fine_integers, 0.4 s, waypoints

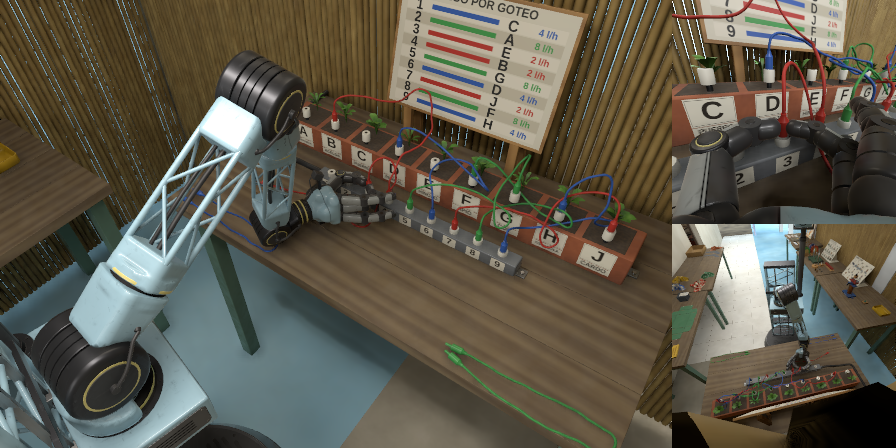R 790 141 65, 97 -23 1, -23 -97 0, 5, tips 0 -16 158, 30 94 176, 0 12 161, -30 94 176. Base. Camera 120 -594 953, 42 56 -72, 76 -65 -6
78994,14080,6468,20892,-2457,21054,498,0,-1584,15804,3034,9394,17608,0,1244,16064,-3034,9430,17587,0,0,0

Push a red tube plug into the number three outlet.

79016,14088,5576,20956,-2481,20999,0,0,156,14610,3034,9404,17600,0,-1521,14098,-3034,9441,17578,3,1,2
